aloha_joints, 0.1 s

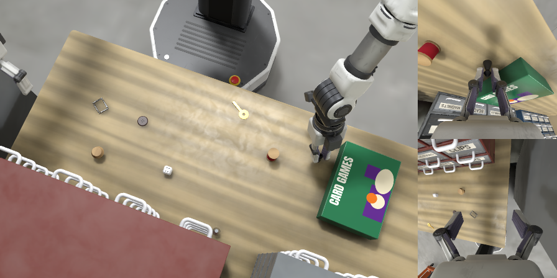R joints 135 6 80 20 -41 163, 696 -234 194, 28 27 -92, 3 -96 -27, 96. L joints 135 35 107 94 26 -95, 556 472 45, 27 19 -95, -57 82 0, 16. Torso joints 655. Camera 884 300 1087, -25 -9 -96, -35 94 0
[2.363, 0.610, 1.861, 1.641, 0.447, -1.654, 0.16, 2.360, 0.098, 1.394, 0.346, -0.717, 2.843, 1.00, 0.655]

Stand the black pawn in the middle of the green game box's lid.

[2.449, 0.642, 1.861, 1.735, 0.499, -1.808, 0.10, 2.362, 0.098, 1.396, 0.347, -0.716, 2.842, 1.00, 0.655]
